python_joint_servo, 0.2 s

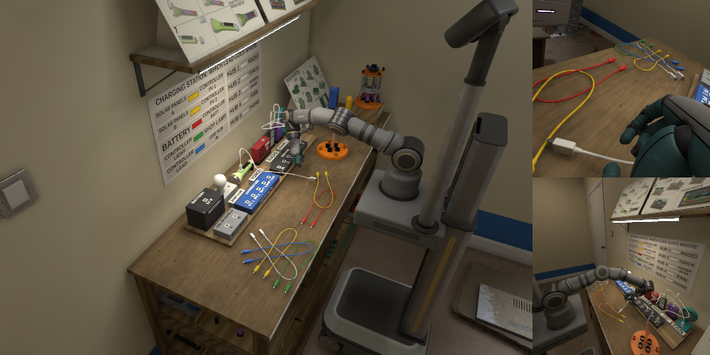R joints -4 70 -39 56 -124 -106 55, 477 -47 68, -38 -6 -92, -18 98 1, 14, tips 14 21 90, 14 57 92, 5 37 62. Torso joints 574. Base. Camera -6 1222 1002, 37 -71 -60, -89 -46 0
arm.servo_j([-0.066, 1.222, -0.685, 0.971, -2.164, -1.850, 0.962])
arm.gripper.move(0.014)
arm.move_thumb(0.014, 0.021, 0.090)
arm.move_index(0.014, 0.057, 0.092)
arm.move_middle(0.005, 0.037, 0.062)
torso.move(0.574)
base.move(0.000, 0.000, 0.000)

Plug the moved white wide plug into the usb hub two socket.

arm.servo_j([-0.062, 1.248, -0.680, 0.963, -2.156, -1.827, 0.955])
arm.move_thumb(0.014, 0.022, 0.090)
